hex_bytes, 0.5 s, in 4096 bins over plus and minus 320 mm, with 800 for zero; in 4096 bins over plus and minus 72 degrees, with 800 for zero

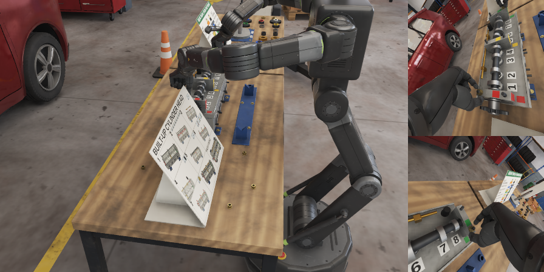R 54 669 1694, -1 100 0, -40 0 92, 11, tips 14 28 124, 15 66 125, 7 43 74, -10 40 66, -22 39 59. L -80 671 1321, 0 100 -1, 39 0 -92, 11, tips 15 -28 125, 15 -65 125, 6 -44 74, -10 -40 66, -21 -39 59. Base. Camera 860, -1 55 84, 100 1 0

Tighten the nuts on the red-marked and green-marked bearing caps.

800801800800800800E278008008008008008008008008008008008008008008007FF8007FE7FE8004F4E1F800800800800800800800800800800800800800800800800800800
